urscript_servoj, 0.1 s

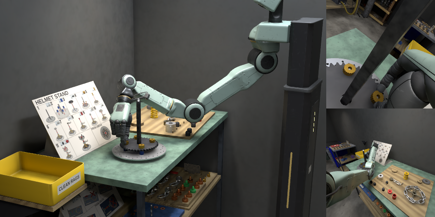R joints -41 50 71 37 -102 -46, 504 542 65, -9 2 -100, -22 97 4, 7, tips 14 38 147, 21 76 149, 9 53 79, -13 50 70. Torso joints 507. Camera -606 2164 763, 47 -84 -27, -87 -49 0
servoj([-0.7107, 0.8776, 1.2458, 0.6466, -1.7773, -0.8094])
rq_move(240)
set_thumb([0.014, 0.038, 0.147])
set_index([0.021, 0.076, 0.149])
set_middle([0.009, 0.053, 0.079])
set_ring([-0.013, 0.050, 0.070])
set_torso([0.507])

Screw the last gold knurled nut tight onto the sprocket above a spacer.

servoj([-0.7190, 0.8153, 1.3729, 0.5792, -1.7336, -0.6364])
rq_move(255)
set_thumb([0.025, 0.058, 0.141])
set_index([0.024, 0.058, 0.143])
set_middle([0.009, 0.054, 0.076])
set_ring([-0.013, 0.051, 0.067])
